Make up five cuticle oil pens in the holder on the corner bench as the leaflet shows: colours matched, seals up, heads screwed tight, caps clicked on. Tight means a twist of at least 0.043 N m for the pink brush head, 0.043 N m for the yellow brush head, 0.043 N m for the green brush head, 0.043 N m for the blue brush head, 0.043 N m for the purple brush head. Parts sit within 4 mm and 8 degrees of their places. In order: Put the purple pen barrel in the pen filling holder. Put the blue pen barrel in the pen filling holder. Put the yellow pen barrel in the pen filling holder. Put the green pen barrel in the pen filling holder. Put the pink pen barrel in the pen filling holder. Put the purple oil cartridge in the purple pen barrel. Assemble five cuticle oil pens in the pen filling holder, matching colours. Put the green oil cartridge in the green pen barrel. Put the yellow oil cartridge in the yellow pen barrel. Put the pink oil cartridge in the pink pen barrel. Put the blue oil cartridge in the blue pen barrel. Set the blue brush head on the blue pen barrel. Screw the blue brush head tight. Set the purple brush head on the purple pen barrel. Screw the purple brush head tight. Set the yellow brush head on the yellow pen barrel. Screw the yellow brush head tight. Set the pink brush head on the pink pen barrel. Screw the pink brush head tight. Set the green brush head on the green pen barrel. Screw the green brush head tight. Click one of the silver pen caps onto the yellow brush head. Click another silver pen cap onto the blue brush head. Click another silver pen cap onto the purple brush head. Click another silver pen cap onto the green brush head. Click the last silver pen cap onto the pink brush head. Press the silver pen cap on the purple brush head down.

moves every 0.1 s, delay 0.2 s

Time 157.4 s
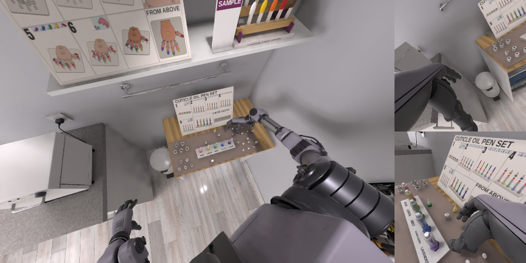C567 R563716343477589461426509566046t515515625i523574625m505577625r489540566l473538559e611630281 L428684219500600500541500409096t515512623i526395624m505394625r484394622l460398603e492645139

R508505510516501491500t500504500m500495500
R508506510515500491500t500504500
R508507511514500491500t500503499m500498499
R509507512513500492500t500508498i500496499m500496499r500500498l500500499
R510509511510500494500t500502500i500499500m500499500r500500501l500500501
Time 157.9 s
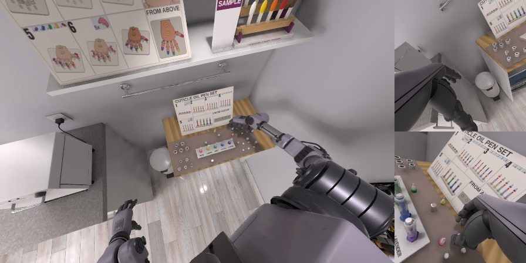C567 R568719350492599487427503568028t515524625i522567625m505567625r489540566l473538559e614631274 L428684219500600500541500409096t515512623i526395624m505394625r484394622l460398603e492645139

R509509510506500496500i500501500m500501500r500500501l500500501
R505506507r500500501
Rm500501500
Rl500500499
hold
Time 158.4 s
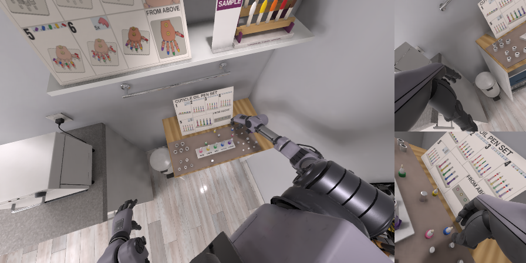C567 R572723355500600500427500568025t515527625i522567625m505567625r489540566l473538560e611634273 L428684219500600500541500409096t515512623i526395624m505394625r484394622l460398603e493645139

R499501500
R498507499
R496515498
R495521498
R495523498t500503500i500499500m500499500
R497520499t500506500i500496500m500496500
